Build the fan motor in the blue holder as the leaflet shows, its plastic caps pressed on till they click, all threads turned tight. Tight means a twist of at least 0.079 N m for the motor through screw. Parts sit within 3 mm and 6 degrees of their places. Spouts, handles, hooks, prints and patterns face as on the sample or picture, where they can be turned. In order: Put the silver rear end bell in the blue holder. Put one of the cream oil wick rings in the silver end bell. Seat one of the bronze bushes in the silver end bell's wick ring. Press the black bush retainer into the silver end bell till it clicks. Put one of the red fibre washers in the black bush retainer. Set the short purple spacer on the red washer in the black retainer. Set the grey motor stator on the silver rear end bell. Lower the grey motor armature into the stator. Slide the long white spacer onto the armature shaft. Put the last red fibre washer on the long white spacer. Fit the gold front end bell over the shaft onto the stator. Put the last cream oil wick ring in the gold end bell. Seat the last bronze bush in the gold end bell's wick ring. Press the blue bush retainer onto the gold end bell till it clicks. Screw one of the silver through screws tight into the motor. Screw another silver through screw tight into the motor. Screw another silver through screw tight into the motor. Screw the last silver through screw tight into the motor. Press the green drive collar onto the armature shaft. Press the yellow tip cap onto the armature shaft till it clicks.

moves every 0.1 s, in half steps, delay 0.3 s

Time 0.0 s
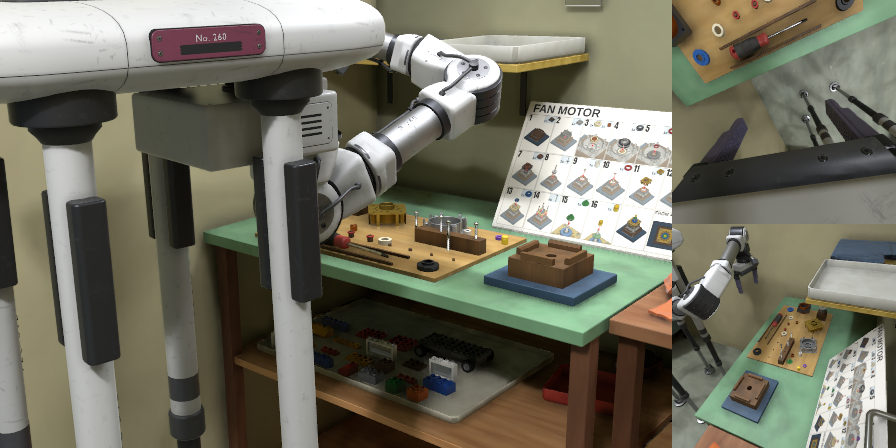C515 R485575645499600500563501422110e557543597

hold
B501503503
B503509509
B505519518
B507528527
B509535533
B510538537
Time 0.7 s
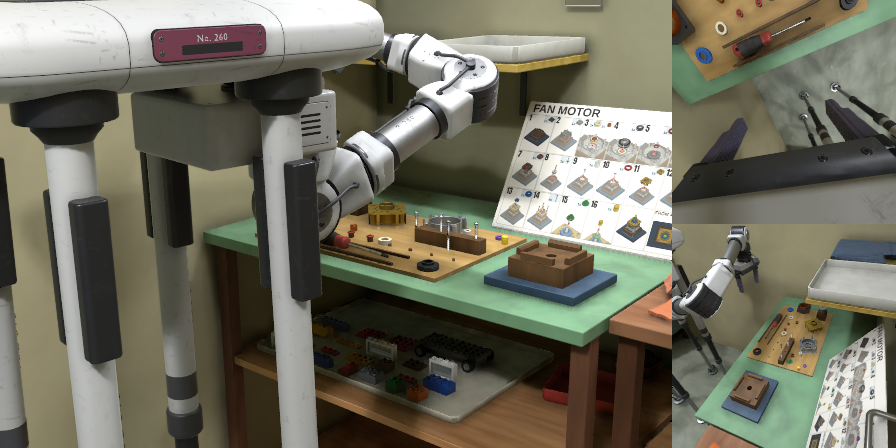C515 R480575649499600501564501423110e554543603

B511539538
B510537536
B509532531
B506525524
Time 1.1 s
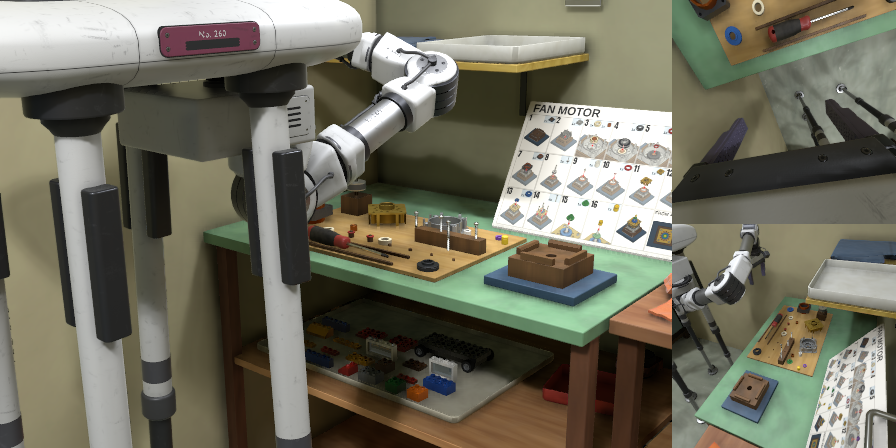C515 R463575664499600500571501429110e543543620

B504516515
hold
hold
hold
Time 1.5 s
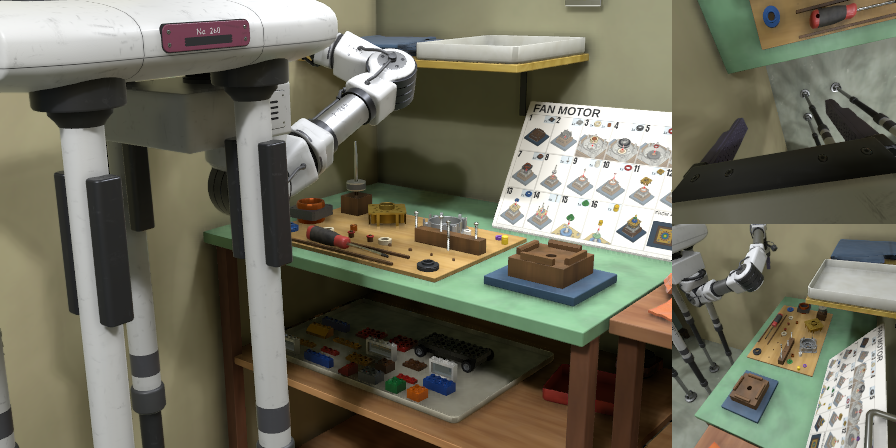C515 R444575677500600500576500435110e525543644

hold
hold
hold
hold
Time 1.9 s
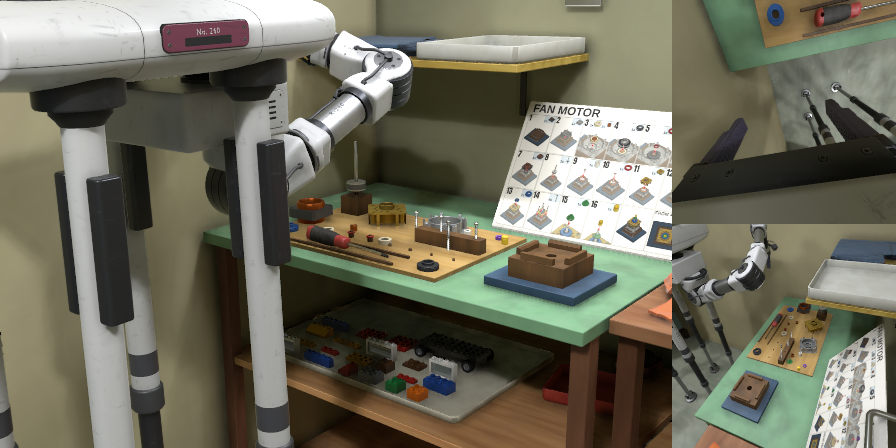C515 R445575677499600500576501435110e525543644

R520508503500506500475
R545516506500514500500
R574524511500524500500
R591530513500530500500
R605536515500536500500
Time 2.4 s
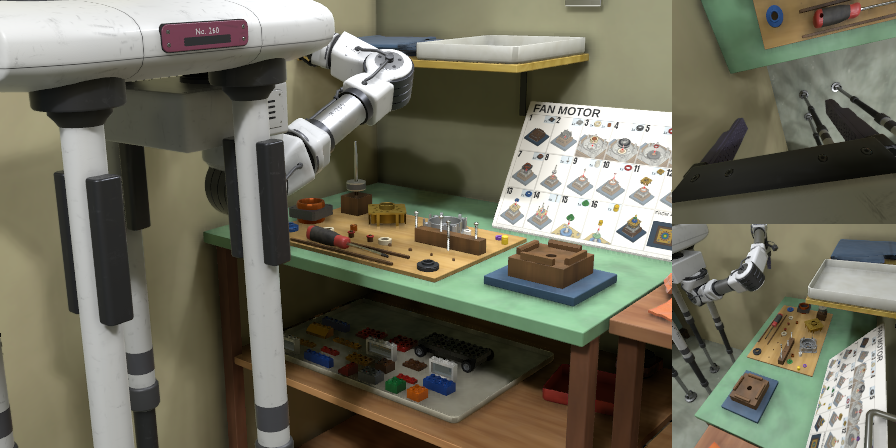C515 R448576678499600500574501432109e528545642

R609538514500538500500e554500416
R613538516499538498500e547492413
R613538516499538498500e541504423
R613540516500536500500
